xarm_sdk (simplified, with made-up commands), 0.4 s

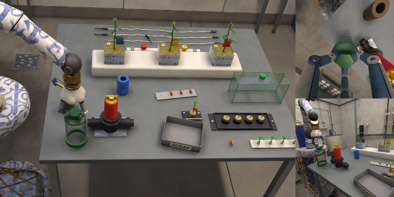R 414 -145 187, 0 0 -100, 96 27 0, 34, tips 0 -24 146, 22 13 146, -22 13 146. Base. Camera 401 -1164 1326, 20 67 -72, 98 -19 9
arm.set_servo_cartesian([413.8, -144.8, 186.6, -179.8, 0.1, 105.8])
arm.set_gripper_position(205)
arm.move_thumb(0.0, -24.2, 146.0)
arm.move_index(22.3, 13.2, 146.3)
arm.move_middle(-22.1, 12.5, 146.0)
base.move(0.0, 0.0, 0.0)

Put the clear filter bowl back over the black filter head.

arm.set_servo_cartesian([424.7, -140.5, 276.9, -179.9, 0.3, 141.4])
arm.set_gripper_position(113)
arm.move_thumb(0.0, 3.9, 131.0)
arm.move_index(-12.7, -7.8, 121.3)
arm.move_middle(12.9, -6.4, 122.0)
base.move(-0.1, 0.0, 0.0)
